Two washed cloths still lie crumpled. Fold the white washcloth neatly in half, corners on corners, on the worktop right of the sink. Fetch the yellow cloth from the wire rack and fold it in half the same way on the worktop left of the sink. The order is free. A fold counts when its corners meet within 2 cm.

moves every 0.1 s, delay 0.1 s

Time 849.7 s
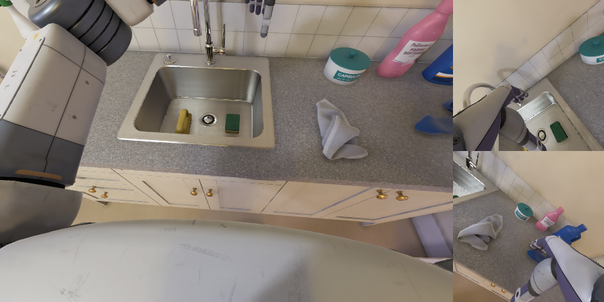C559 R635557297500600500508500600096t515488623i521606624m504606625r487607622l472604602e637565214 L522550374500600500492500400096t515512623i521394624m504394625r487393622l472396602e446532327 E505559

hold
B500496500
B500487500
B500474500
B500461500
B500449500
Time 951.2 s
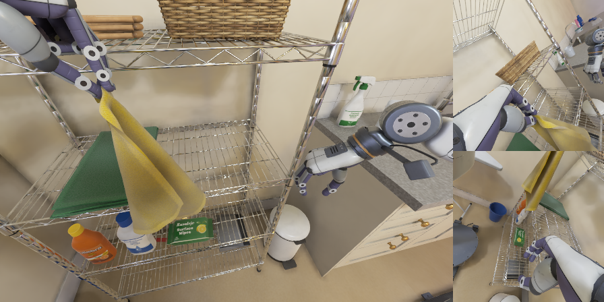C539 R556587320506600499403506523036t515521625i524573625m506572625r490540566l479539559e638553265 L457518310519593532453537420000t515463626i525450626m508449627r490457556l478458551e370526253 E489539

B500469500
B500465500
B500461499
B500457499
B501452499
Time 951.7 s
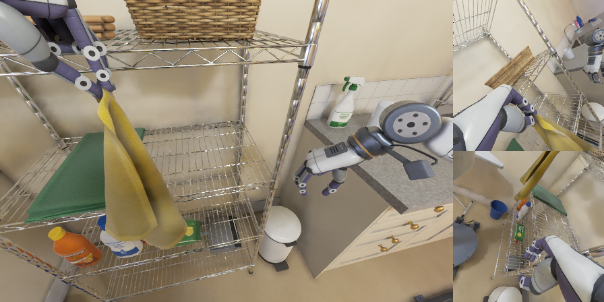C539 R556587320506600499403506523036t515521625i524573625m506572625r490540566l479539559e639553265 L457518310519593532453537420000t515463626i525450626m508449627r490457556l478458551e371526253 E489539

B501448500
B500444500
B500441500
B501438500
B501435499
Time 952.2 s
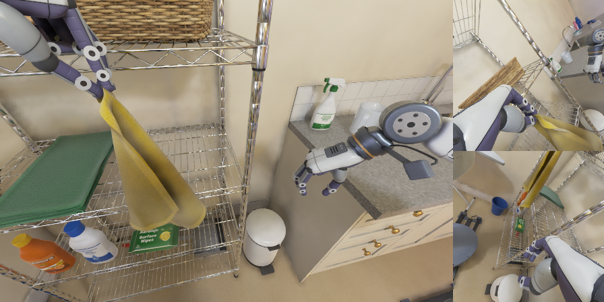C539 R556587320505600499403506523036t515521625i524573625m506572625r490540566l479539559e640553265 L457518310519593532453537420000t515463626i525450626m508449627r490457556l478458551e372526253 E489539

B500432499
B500428499
B501427500
B501425500
B501423500
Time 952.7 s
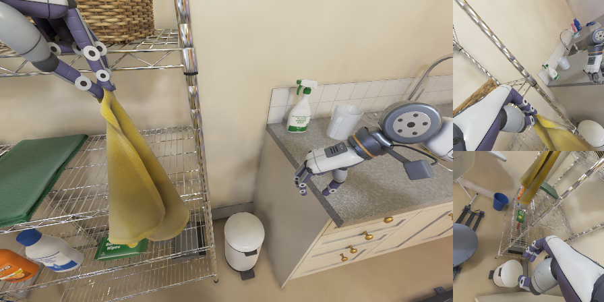C539 R556587320505600499403505523036t515521625i524573625m506572625r490540566l479539559e640553266 L457518310519593532453537420000t515463626i525450626m508449627r490457556l478458551e372526253 E489539

B501422499
B501421499
B501420499
B501420500
B501420499
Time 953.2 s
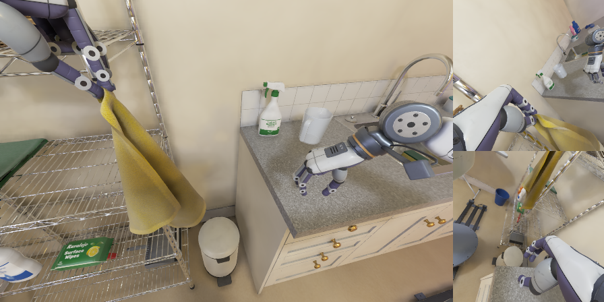C539 R556587320505600499403506523036t515521625i524573625m506572625r490540566l479539559e641553266 L457518310519593532453537420000t515463626i525450626m508449627r490457556l478458551e373526253 E489539

B501421499
B501421499
B501422500
B501424500
B501424500
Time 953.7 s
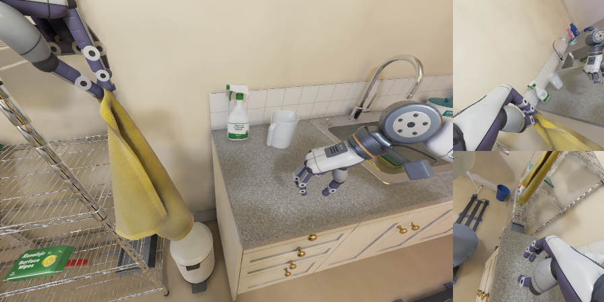C539 R556587320505600499403505523036t515521625i524573625m506572625r490540566l479539559e640553265 L457518310519593532453537420000t515463626i525450626m508449627r490457556l478458551e373526253 E488539

B501427499
B501429499
B501432499
B501435500
B501438500
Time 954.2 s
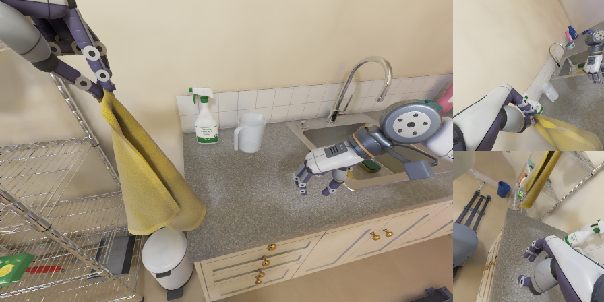C539 R556587320505600499403505523036t515521625i524573625m506572625r490540566l479539559e639553265 L457518310519593532453537420000t515463626i525450626m508449627r490457556l478458551e372526253 E488539

B501441500
B501444499
B501448499
B501452499
B501456500
